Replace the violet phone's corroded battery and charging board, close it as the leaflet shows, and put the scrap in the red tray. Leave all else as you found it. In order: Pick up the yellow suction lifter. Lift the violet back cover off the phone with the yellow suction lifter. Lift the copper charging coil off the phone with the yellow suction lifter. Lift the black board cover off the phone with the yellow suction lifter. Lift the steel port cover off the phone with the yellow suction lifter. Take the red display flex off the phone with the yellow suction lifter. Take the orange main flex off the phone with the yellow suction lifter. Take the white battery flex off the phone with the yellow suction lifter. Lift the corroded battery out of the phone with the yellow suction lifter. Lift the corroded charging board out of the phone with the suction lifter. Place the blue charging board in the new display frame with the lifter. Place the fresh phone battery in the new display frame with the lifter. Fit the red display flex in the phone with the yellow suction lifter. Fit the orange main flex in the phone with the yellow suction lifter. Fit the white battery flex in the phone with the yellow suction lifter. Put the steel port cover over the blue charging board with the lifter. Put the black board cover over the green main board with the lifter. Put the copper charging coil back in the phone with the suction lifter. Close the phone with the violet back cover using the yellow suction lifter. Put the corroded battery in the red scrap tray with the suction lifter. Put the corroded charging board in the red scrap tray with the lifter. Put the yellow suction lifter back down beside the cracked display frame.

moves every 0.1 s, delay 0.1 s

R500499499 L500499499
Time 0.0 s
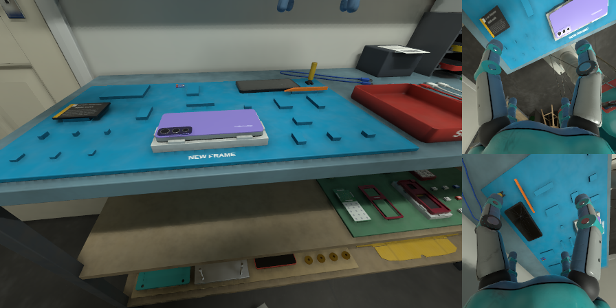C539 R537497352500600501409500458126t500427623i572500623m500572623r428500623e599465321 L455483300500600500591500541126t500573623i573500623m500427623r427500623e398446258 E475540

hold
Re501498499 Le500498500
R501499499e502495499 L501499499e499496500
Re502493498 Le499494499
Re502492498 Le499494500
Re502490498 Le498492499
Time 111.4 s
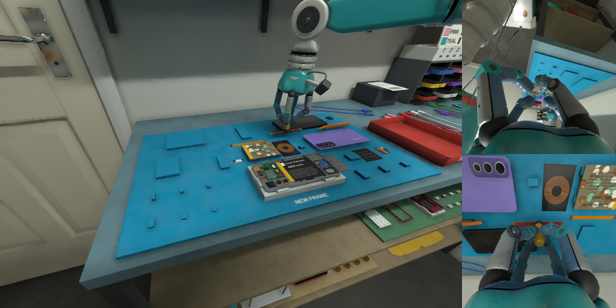C535 R539548362497600501412497547007t500490622i510500622m500511623r490500622e599485320 L441524275540591512411536526006t500500623i519500591m500481591r481500591e368478217 E473535

R500485496i467498471m502470477r530498477
R499487492i467498471m502470477r530498477
R499492487i467498471m502470477r530498477
R499496477i467498471m502470477r530498477
R498497466i467498471m502470477r530498477
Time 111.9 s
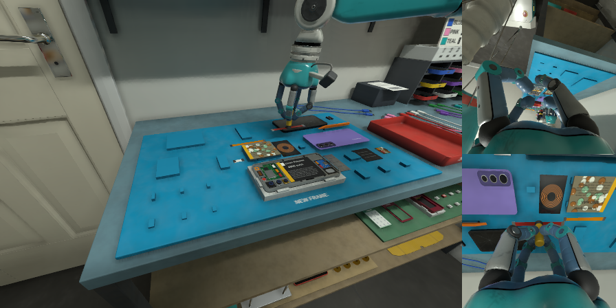C535 R538544357497600501412497547007t500490622i510500622m500511623r490500622e601483320 L441524275540591512411536526006t500500623i519500591m500481591r481500591e368478217 E473535

R497498457i467498471m502470477r530498477
R497498453500501500500i467498471m502470477r530498477
R497499451i467498471m502470477r530498477
R497498452i467498471m502470477r530498477
R497498456i467498471m502470477r530498477
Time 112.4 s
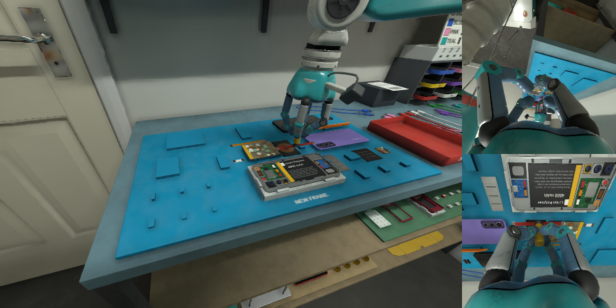C535 R536544333497600501412497548007t500490622i510500622m500511623r490500622e607482316 L441524275540591512411536526006t500500623i519500591m500481591r481500591e368478217 E473535

R497499463i467498471m502470477r530498477
R498499475t501523483i467498471m502470477r530498477
R499498485t501523483i467498471m502470477r530498477
R500498493i467498471m502470477r530498477
Ri467498471m502470477r530498477
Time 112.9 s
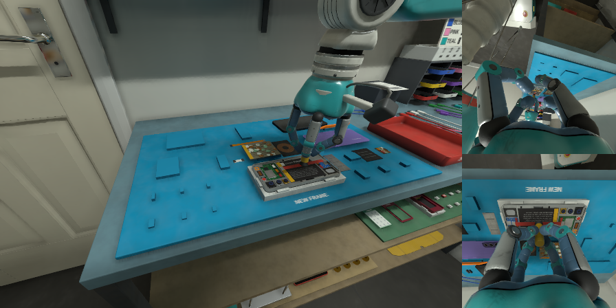C535 R535544318497600501412497548007t500490622i510500622m500511623r490500622e608484315 L441524275540591512411536526006t500500623i519500591m500481591r481500591e368478217 E473535

Ri467498471m502470477r530498477
Ri467498471m502470477r530498477
R500499500i467498471m502470477r530498477
R500503500500500501500i467498471m502470477r530498477
R500507500500499501500i467498471m502470477r530498477
R500507500i467498471m502470477r530498477
R500505499i467498471m502470477r530498477
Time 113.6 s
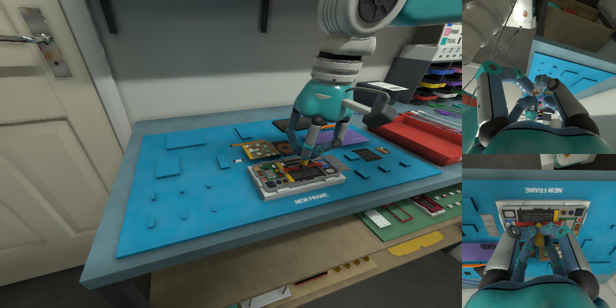C535 R535546319496600501412496547007t500490622i510500622m500511623r490500622e608485315 L441524275540591512411536526006t500500623i519500591m500481591r481500591e368478217 E473535

R500504499i467498471m502470477r530498477
R500503499t501523483i467498471m502470477r530498477
Rt501523484i467498472m502470478r530498478
Rt501523484i467498472m502470478r530498478
Rt501523484i467498472m502470478r530498478
